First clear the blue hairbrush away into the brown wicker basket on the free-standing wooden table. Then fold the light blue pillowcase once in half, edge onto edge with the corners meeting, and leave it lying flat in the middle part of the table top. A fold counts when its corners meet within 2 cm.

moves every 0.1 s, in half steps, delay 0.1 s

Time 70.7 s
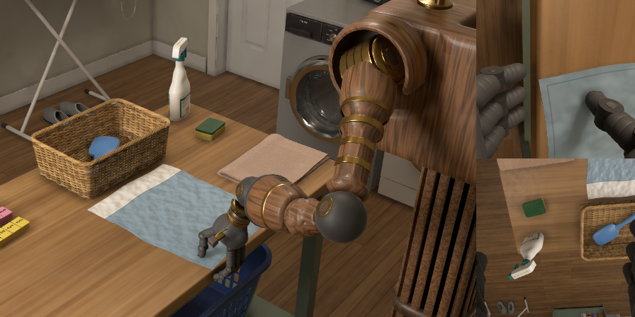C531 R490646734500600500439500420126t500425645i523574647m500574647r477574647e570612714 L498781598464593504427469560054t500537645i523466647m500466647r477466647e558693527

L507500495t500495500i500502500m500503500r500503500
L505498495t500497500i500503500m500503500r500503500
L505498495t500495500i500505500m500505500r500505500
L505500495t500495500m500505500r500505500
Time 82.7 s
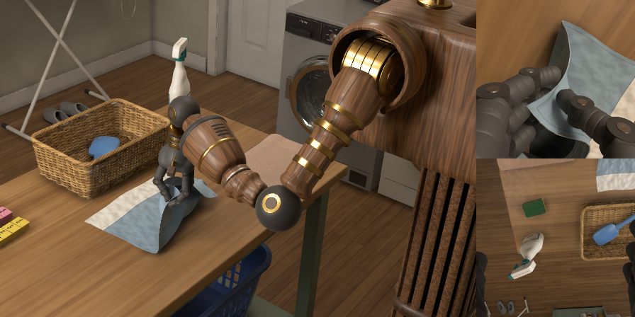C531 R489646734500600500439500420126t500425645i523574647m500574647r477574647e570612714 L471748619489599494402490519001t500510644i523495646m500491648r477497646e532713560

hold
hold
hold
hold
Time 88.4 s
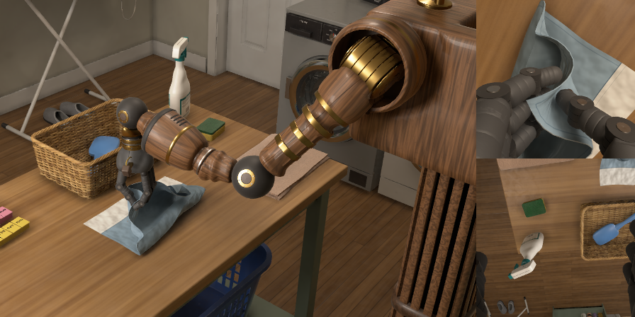C531 R489646734500600500439500420126t500425645i523574647m500574647r477574647e570612714 L446757627505599484402508516001t500509644i523496646m500491648r477498645e518714596

L452548516495500507500
L456550514495500509500
L462548513497500509500
L469538507497500509500
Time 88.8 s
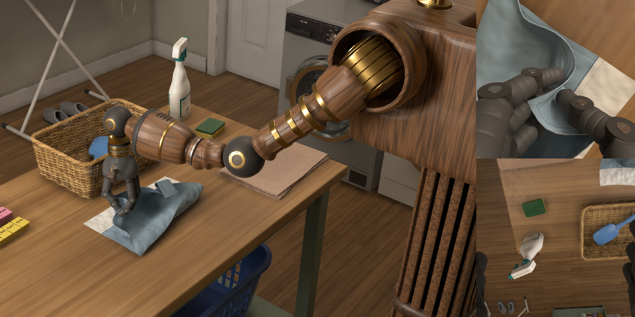C531 R489646734500600500439500420126t500425645i523574647m500574647r477574647e570612714 L436767632503598480401506515001t500509644i523497645m500491648r477500644e513709609

L478526504
L488512500
Lt500492497i500501500m500509497r500499501
Lt500496498i500499500m500507497r500497501
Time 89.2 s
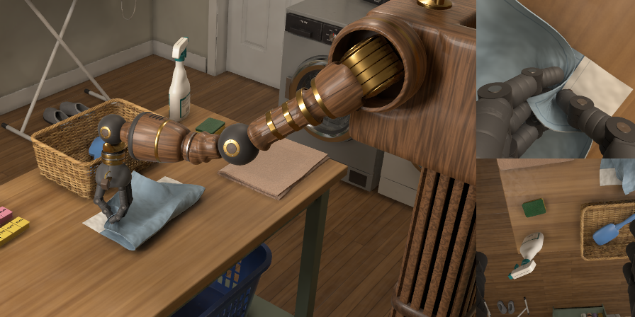C531 R489646734500600500439500420126t500425645i523574647m500574647r477574647e570612714 L431773633500598479401503515001t500509644i523497645m500491648r477500644e510705614

Lm500508497
Lt500495498i500501500
hold
hold
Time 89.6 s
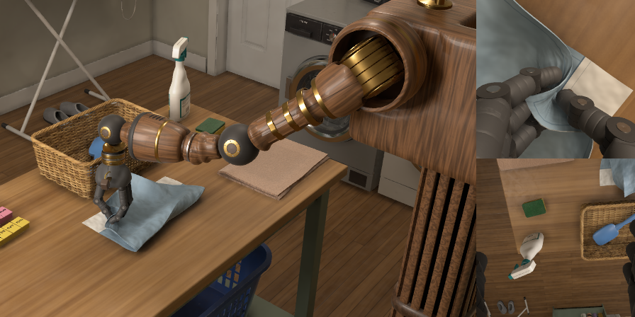C531 R489646734500600500439500420126t500425645i523574647m500574647r477574647e570612714 L431773633499598479401503515001t500509644i523496646m500491648r477498645e511706614

hold
Li500501499
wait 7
R502492500e500492500 L502492500e502496500
R502480500e500480500 L502480500e502482500
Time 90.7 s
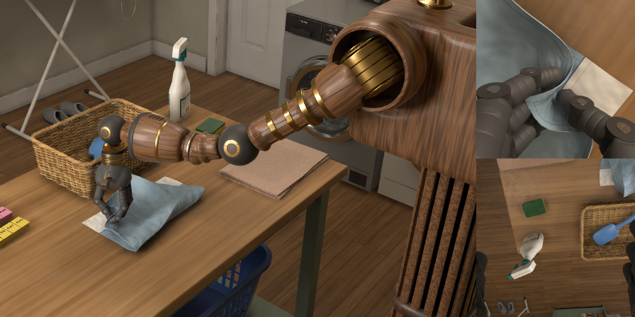C531 R489646734500600500439500420126t500425645i523574647m500574647r477574647e570612714 L431773633499598479401503515001t500509644i523496646m500491648r477498645e511706614

R500468500e500470500 L500468500e500470500
R502468500e500468500 L500468500e500468500
R502482500e500480500 L502480500e500480500
Re500494500
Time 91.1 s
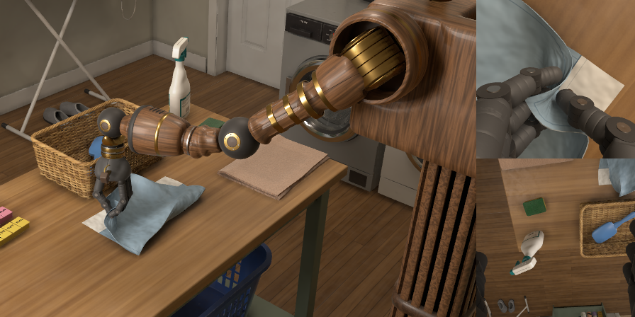C531 R489641734500600500439500420126t500425645i523574647m500574647r477574647e570606714 L431767633499598479401503515001t500509644i523496646m500491648r477498645e511700614

hold
hold
hold
L500498500
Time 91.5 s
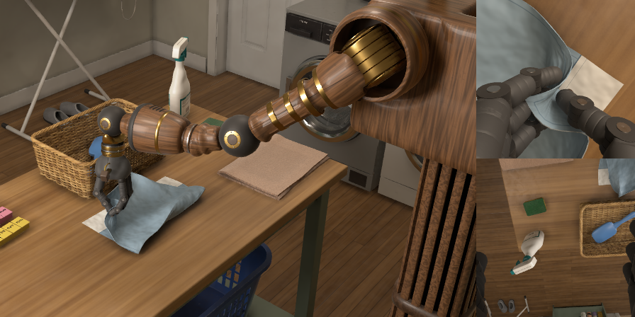C531 R489640734500600500439500420126t500425645i523574647m500574647r477574647e570605714 L431767633499598479401503515001t500509644i523496646m500491648r477498645e511700614

hold
L504496499
L513488494
L524478486502500498500
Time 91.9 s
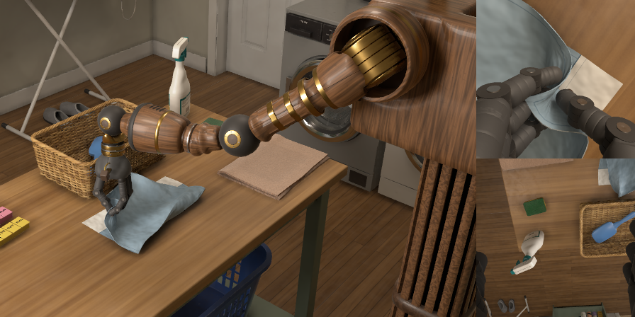C531 R490640734500600500439500420126t500425645i523574647m500574647r477574647e570605714 L431767633499598479401503515001t500509644i523496646m500491648r477498645e511700614

L535468480504500497500
L544460474503500495500r500501500
L552460471503502495500t500493497i500502499m500509497
L555462466506502497500t500492497i500503499r500502500
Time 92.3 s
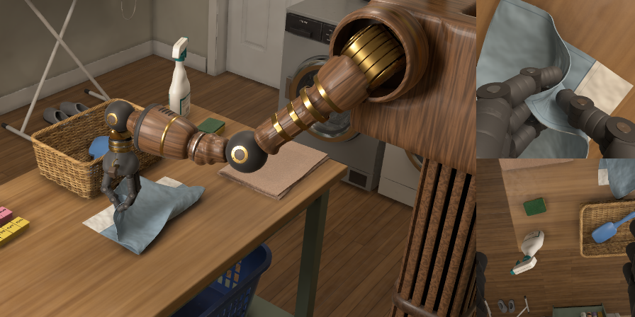C531 R489640734500600500439500420126t500425645i523574647m500574647r477574647e570605714 L438760629501598480401504516001t500509644i523496646m500491648r477498645e516706605

L557466464507504503500t500491496m500510496r500502499
L556470462507508507500t500490495i500504498m500511495r500503499
L558474457510510508500t500488495i500505498
L560478457510508508500
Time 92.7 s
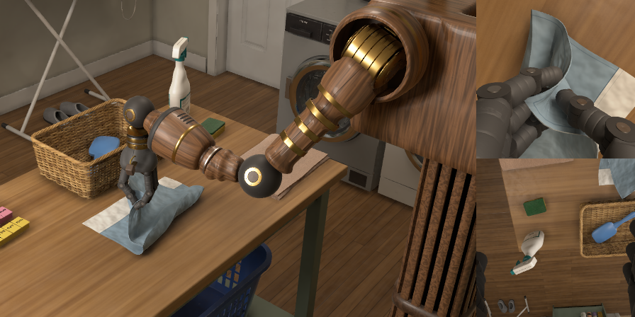C531 R489640734500600500439500420126t500425645i523574647m500574647r477574647e570605714 L451753622498599485402501520001t500509644i523496646m500491648r477499645e524711586

L561484457508508509500
L561490457507510507500m500512495
L560498457503512504500r500502499
L557504455496514499500
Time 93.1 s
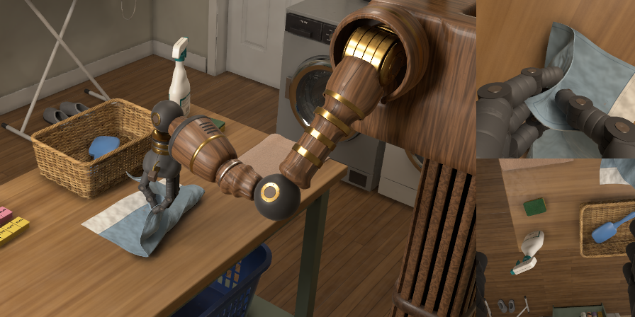C531 R490640734500600500439500420126t500425645i523574647m500574647r477574647e570605714 L464749612490599491404492527001t500509644i523497646m500490648r477500645e531706559

L555512456493514497500t500490496i500504499m500512496r500501500
L556520458494512499500t500492496i500503499m500511496
L552524458492514501500t500495498i500501500m500509497r500498501
L546528462493514505500
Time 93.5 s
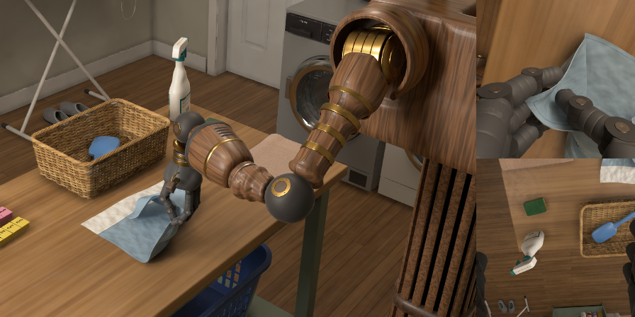C531 R489640734500600500439500420126t500425645i523574647m500574647r477574647e570605714 L477752603489599488407494537001t500509645i523497646m500490648r477500645e536693541

L542534464496514511500
L541538466498516513500
L538540471498516513500i500502499
L532540476498514513500
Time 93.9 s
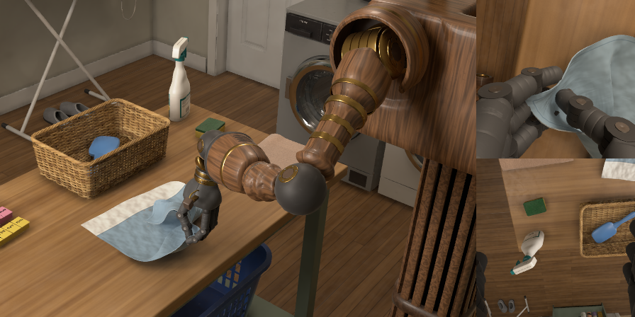C531 R489640734500600500439500420126t500425645i523574647m500574647r477574647e570605714 L486759594480597486413489548001t500509645i523497646m500490649r477499645e539680531

L525536479502512512500
L517530483506510509500
L514526485507510507500
L512524488509508507500
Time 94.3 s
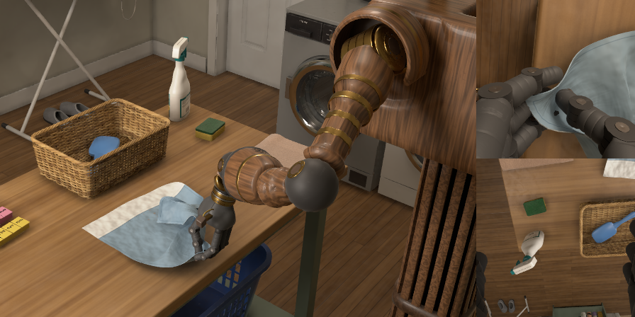C531 R490640734500600500439500420126t500425645i523574647m500574647r477574647e570605714 L492767590470595490419481556001t500509645i523497646m500490649r477499645e543675526

L512524490509508507500
L512524490509508507500
L510522490509508507500
L509518492507506505500
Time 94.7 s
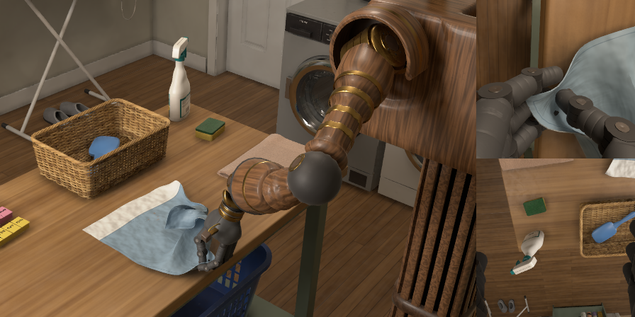C531 R489640734500600500439500420126t500425645i523574647m500574647r477574647e570605714 L494773588465594498424473559001t500509645i523497646m500490649r477499645e544670524

hold
L502502498
hold
hold
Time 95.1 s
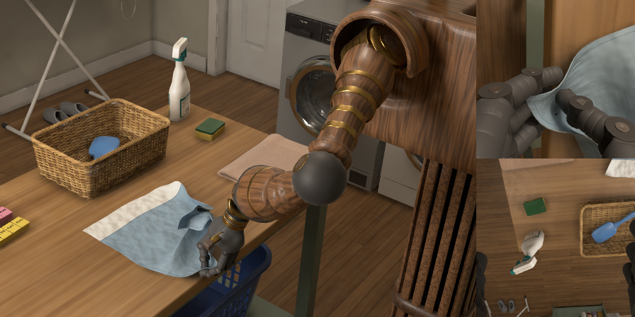C531 R490640734500600500439500420126t500425645i523574647m500574647r477574647e570605714 L495775586463593502426469560001t500509645i523497646m500490649r477499645e545670523

hold
hold
hold
hold
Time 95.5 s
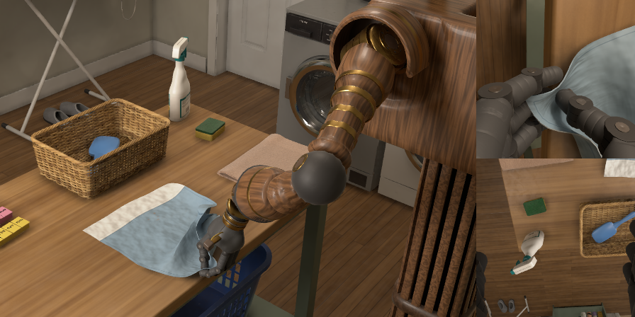C531 R489640734500600500439500420126t500425645i523574647m500574647r477574647e570605714 L495775586463593502426469560001t500509645i523497646m500490649r477499645e545670523

hold
hold
hold
hold
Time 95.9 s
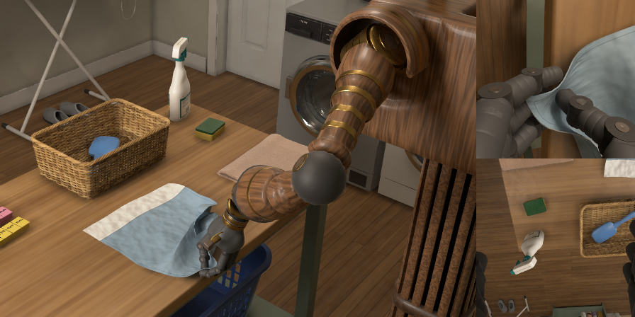C531 R489640734500600500439500420126t500425645i523574647m500574647r477574647e570605714 L495775586463593502426469560001t500509645i523497646m500490649r477499645e545670523

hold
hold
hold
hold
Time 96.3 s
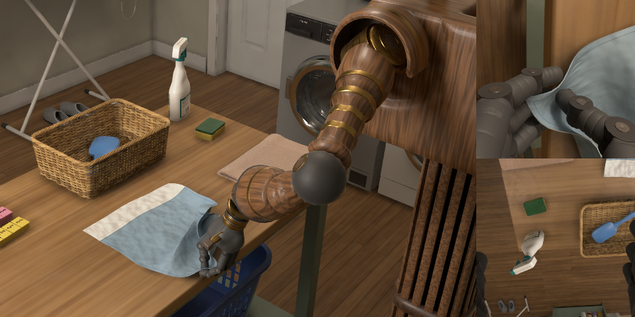C531 R489640734500600500439500420126t500425645i523574647m500574647r477574647e570605714 L495775586463593502426469560001t500509645i523497646m500490649r477499645e545670523

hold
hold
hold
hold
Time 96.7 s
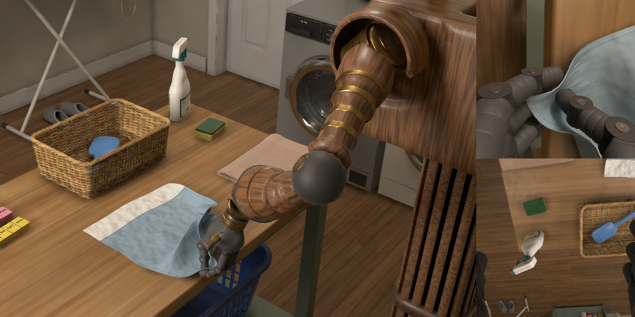C531 R489640734500600500439500420126t500425645i523574647m500574647r477574647e570605714 L495775586463593502426469560001t500509645i523497646m500490649r477499645e545670523

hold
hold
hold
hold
